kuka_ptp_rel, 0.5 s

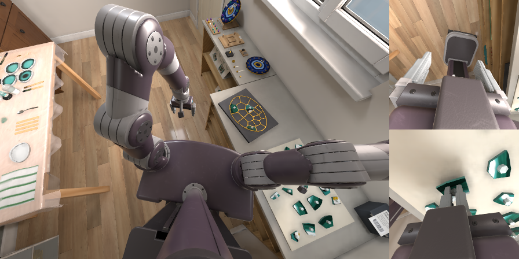R joints 78 37 37 104 -2 2 -86, 123 -481 806, 0 1 -100, 18 -98 -1, 12. L joints -13 10 25 125 0 21 13, 326 125 965, 0 0 -100, 0 -100 0, 94. Torso joints 739. Base. Camera -4 7 1588, 36 6 -93, 17 -99 0

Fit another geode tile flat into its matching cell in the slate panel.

R: PTP_REL {A1 -13.17, A2 -7.69, A3 1.53, A4 1.70, A5 1.93, A6 4.73, A7 19.63}
R: GRIP(0.0)
L: PTP_REL {A1 -0.14, A2 0.69, A3 -1.29, A4 0.70, A5 -0.09, A6 -0.09, A7 0.23}
